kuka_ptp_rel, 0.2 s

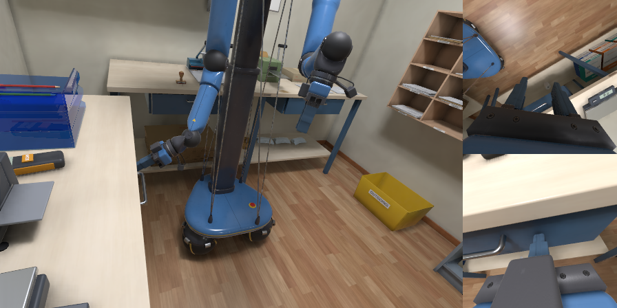R joints 36 -4 50 -90 -44 125, 249 -533 68, 0 -86 -50, -100 0 0, 0. L joints -32 24 91 7 -99 -94, 533 -95 367, 17 -25 -95, 76 -58 29, 49. Torso joints 836. Camera 1024 -553 629, -76 39 -52, 36 92 16

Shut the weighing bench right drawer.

R: PTP_REL {A1 -5.73, A2 -4.81, A3 9.17, A4 9.35, A5 -3.78, A6 -6.63}
R: GRIP(20.0)
L: PTP_REL {A1 0.33, A2 -0.21, A3 0.33, A4 0.15, A5 -0.10, A6 -0.18}
